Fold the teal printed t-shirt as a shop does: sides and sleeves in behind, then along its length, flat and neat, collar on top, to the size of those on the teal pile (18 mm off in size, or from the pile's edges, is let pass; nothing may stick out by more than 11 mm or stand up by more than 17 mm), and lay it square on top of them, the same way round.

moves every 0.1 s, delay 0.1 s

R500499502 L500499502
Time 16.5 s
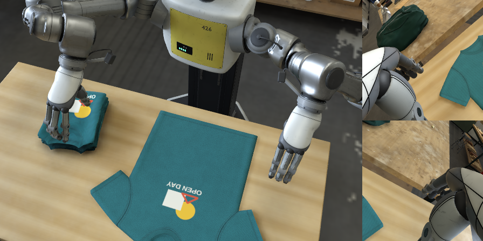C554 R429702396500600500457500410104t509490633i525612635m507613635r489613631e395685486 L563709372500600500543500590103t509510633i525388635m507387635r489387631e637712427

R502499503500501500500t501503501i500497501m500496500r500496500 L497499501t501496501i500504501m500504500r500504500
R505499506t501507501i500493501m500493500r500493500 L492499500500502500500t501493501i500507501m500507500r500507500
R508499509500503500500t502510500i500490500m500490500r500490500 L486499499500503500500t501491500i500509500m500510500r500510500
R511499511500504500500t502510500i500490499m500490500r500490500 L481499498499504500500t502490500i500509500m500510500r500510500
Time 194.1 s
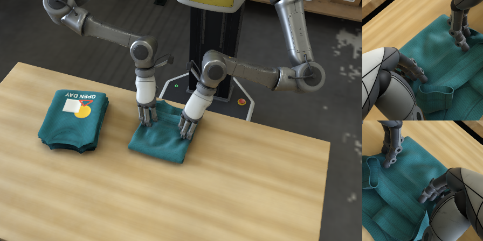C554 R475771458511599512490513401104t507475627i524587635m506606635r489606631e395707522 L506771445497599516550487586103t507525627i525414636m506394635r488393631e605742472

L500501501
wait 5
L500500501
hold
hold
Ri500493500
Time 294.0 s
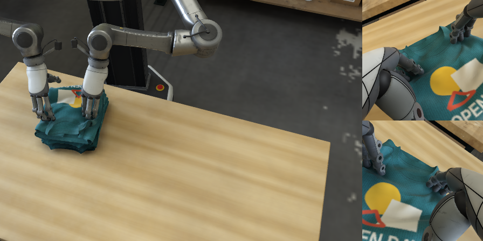C554 R390756458521596516493518402104t507474626i525627626m507628626r489628622e297686505 L420755457483596523512479597103t509510633i524390636m507383634r489389632e518716492

L500500501
hold
R500499501500500500500 L500500501500500500500
hold
L500500501
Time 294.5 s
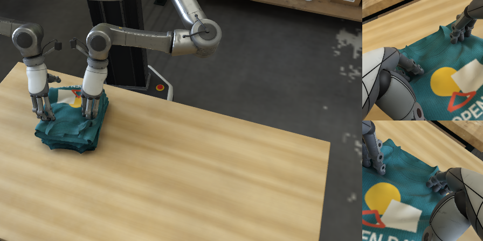C554 R390756458521597516493517402104t507474626i525627626m507628626r489628622e298686505 L420754457483596523511479597103t509510633i524390636m507383635r489389632e518716492

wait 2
R500501501m499499500 L500500501501500500500
R500502500501500500500 L500501500502500500500
R500502500502500499500 L500501499503501500500
R500501500 L500501498503501500500
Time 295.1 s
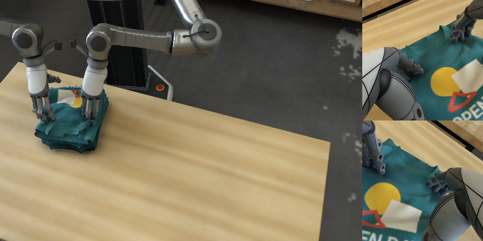C554 R390756458521596517493518402104t507474626i525627626m506627626r488628622e298686505 L420754457483595525512477597103t509510633i524390636m507383635r489389632e517715491

R500501500502500500500 L499502496503500500500
R500501499502500500500 L499502495
R500501498502500500500 L499501494502500500500
R499501498503500500500m500499501 L499501494503500500500
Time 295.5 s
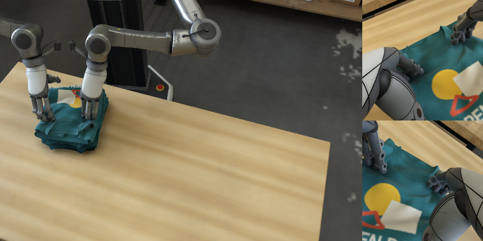C554 R390756457521596518493520402104t507474626i525627626m506627626r489628622e298686504 L420754455483595527512475596103t509510633i524390636m507387635r489390632e517715491

R499500498 L500501493
R500500498502500499500m500501501 L500501493502500500500
R500501498502500499500m500502500 L499501494502500500500
R500501499503500500500 L499501494502500500500m499495500
